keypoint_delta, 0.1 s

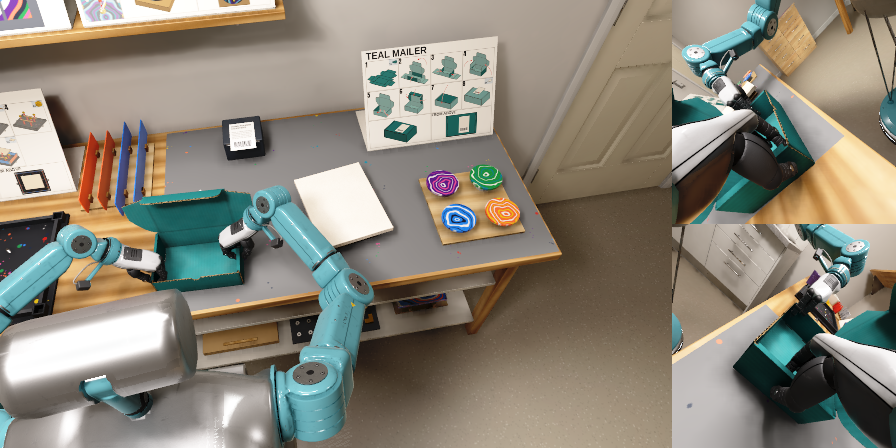R -256 1047 638, -3 100 1, -99 -3 -15, 0, tips 15 35 123, 17 55 123, 7 46 60. L -454 1044 566, 4 100 3, -99 5 -16, 0, tips 15 -35 122, 21 -53 122, 7 -45 60. Base. Camera 1887, 0 82 58, 100 0 0

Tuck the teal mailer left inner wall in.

R500514501501500496501500496t501513496i501493497m500500504 L501521502496500494496501493t503482494i499512494m500501504 B500500500
